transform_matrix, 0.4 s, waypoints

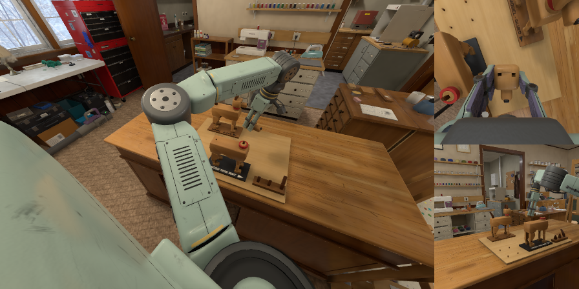R 737 206 202, 4 26 -97, 99 -13 1, 43. Base. Head 34 45. Camera 224 45 581, 59 39 -71, 56 -83 0
matrix: 0.118 0.992 0.044 0.737 0.958 -0.126 0.257 0.206 0.261 0.012 -0.965 0.202; gripper: 0.043
base: 0.000 0.000 0.000
head: 0.589 0.783

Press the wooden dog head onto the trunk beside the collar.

matrix: -0.151 0.988 -0.043 0.634 0.954 0.157 0.257 0.180 0.260 -0.002 -0.966 0.242; gripper: 0.034
